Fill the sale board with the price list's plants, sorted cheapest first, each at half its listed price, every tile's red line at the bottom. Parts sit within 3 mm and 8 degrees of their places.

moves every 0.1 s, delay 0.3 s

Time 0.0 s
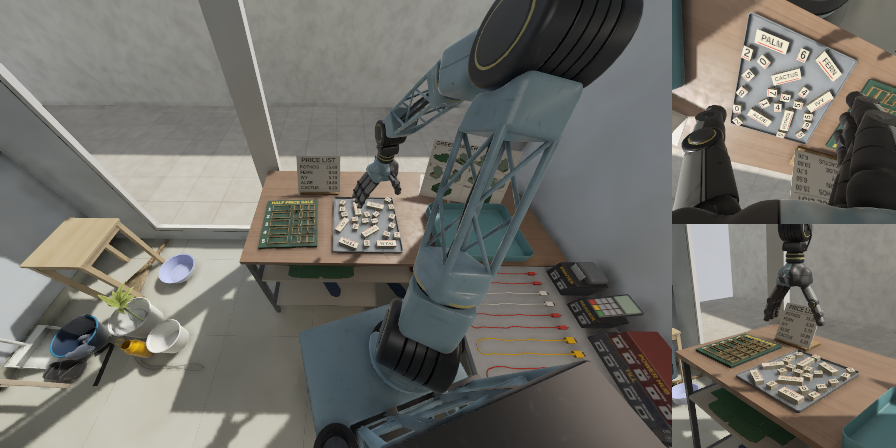C551 R546661418500600500404500472152t500408676i530590678m500590678r470590678e563516333

hold
Ri500503499r500503499
Ri500513494r500513494
Ri500520490r500520490
Ri500527483r500527483
Ri500521485r500521485
Ri500514489r500514489
Ri500507494r500507494
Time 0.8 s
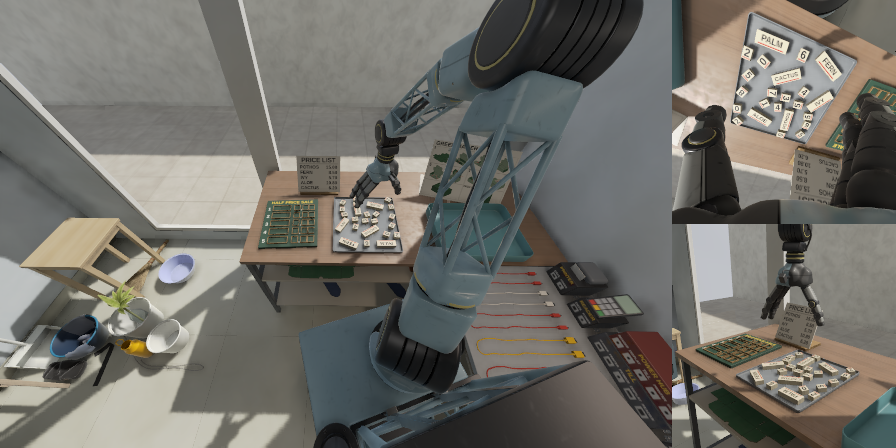C551 R546661418500600500404500471152t500407676i530610668m500590678r470610668e563516333

hold
hold
R500501500t500504500m500497500
R500502500500502500500t500507500m500493500
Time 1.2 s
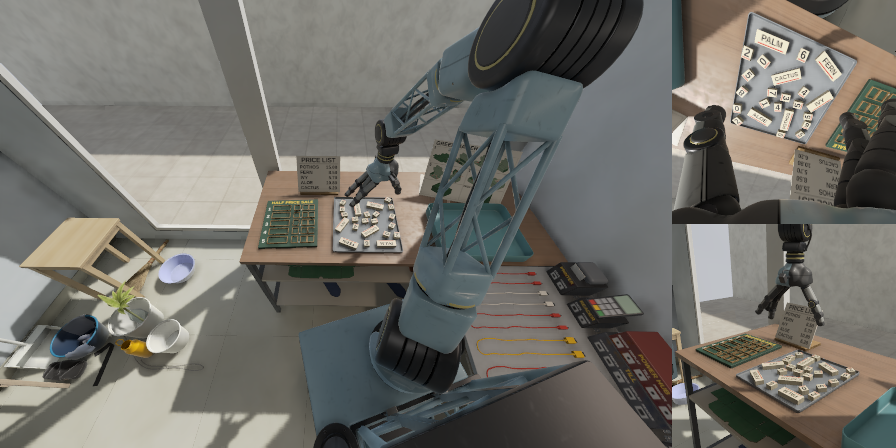C551 R546661418500600500404500471152t500407676i530624657m500590678r470624657e563516333

R500505499500505500500t500510500m500490500
R500510499500508500500t500510499m500490499
R500514499500510500500t500509499m500490499
R500517499500512500500t500508500m500490500
R500518499500514501500t500507500m500490500
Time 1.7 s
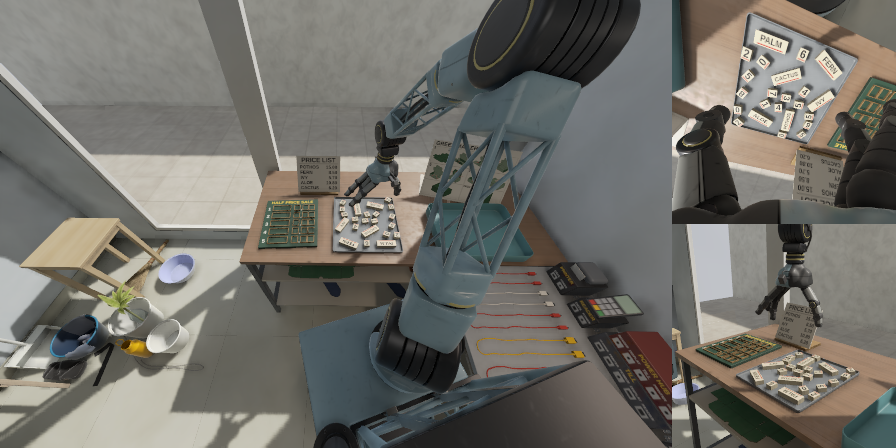C551 R546663418500600500403500477141t500416676i530625657m500581679r470625657e562517334

R499518498500514501500t500506500m500489500
R500518498500514500500t500507500m500489500
R500518498500514500500t500507500m500489500
R500518499501514500500t500508499m500489500
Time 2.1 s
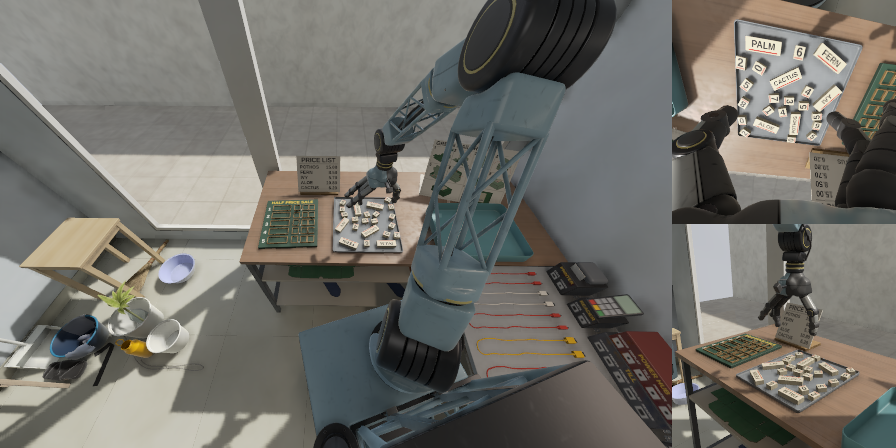C551 R545670417499600499400499493121t500425676i530625657m500570678r470625657e562518337

R500518499501514500500t500509500m500489500
R499518499500514500500t500509500m500489500
R499518499500514501500t500509500m500489500
R500518498500513501500t500509500m500488500
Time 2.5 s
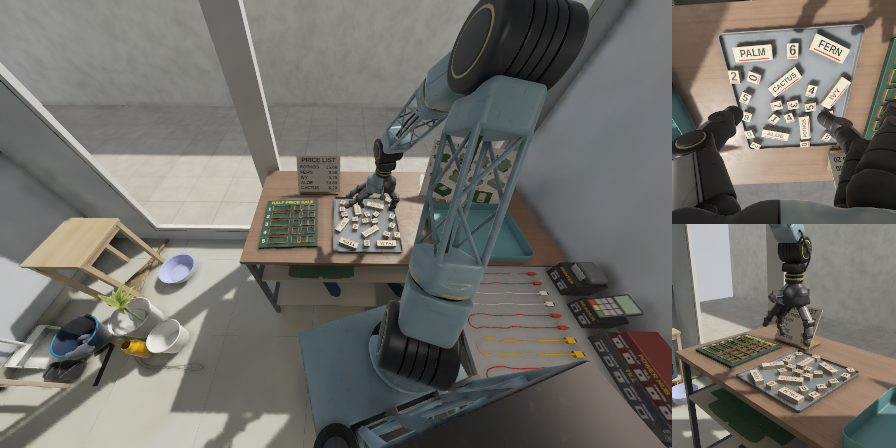C551 R545679416499600500402499518097t500434676i530625657m500554678r470625657e559522343

R501518498501513500500t500509500m500488500
R499518498501514500500t500509500m500488500
R499518498500514500500t500510500m500495500
R500518499500514500500t500511500m500495500
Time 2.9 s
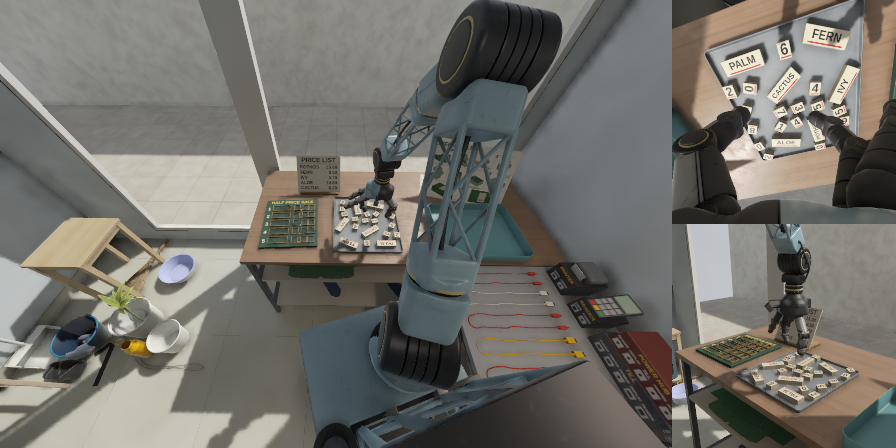C551 R545687416498600500408498538074t500444676i530625657m500541678r470625657e557525348

R500518499500514500500t500511500
R500518499501514500500t500512500
R500519499501514500500t500508500
R500519499501514501500t500506499i500498502m500489498r500498502
